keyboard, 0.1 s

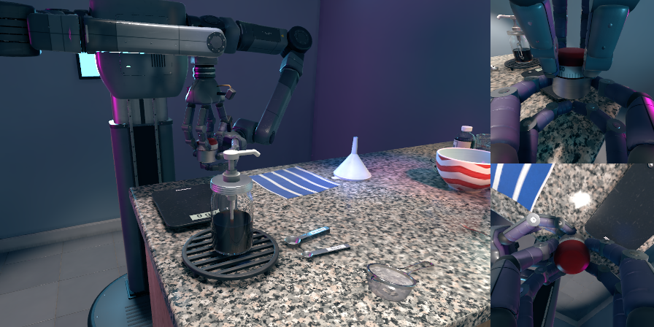R -109 225 939, 0 100 0, -45 0 -89, 39, tips 23 -29 174, 22 29 175, -22 29 175, -22 -30 175. L -107 283 948, -41 16 -90, -91 0 42, 54, tips 22 35 175, 22 -38 175, -22 -7 166, -22 7 166. Camera 352, 0 29 96, 100 0 0

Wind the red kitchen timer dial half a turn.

R> x15 L> x15
